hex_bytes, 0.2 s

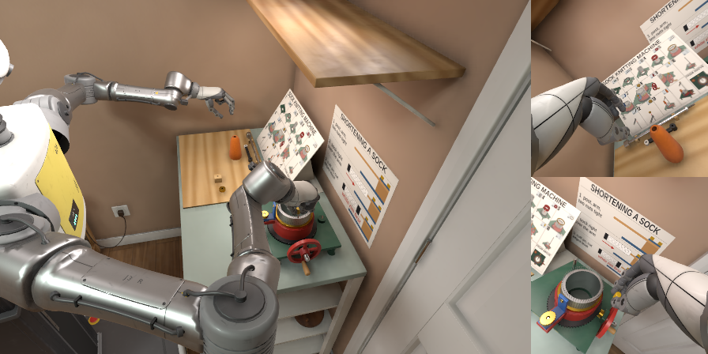R 118 655 612, 4 98 17, 91 -11 41, 5, tips 17 40 134, 26 60 136, 7 62 134, -11 46 62. L -144 681 1180, 41 91 10, -88 42 -21, 30, tips 15 -28 134, 26 -74 136, 7 -74 135, -11 -44 71. Base. Camera 898, 3 66 75, 100 -4 0

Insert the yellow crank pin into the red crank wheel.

66D8219B97EA7D38FEFFF80081A7F37F77EB7FA7F58017F480080D7F9800800800800800800B52800800800800800800800800800800800800800800800
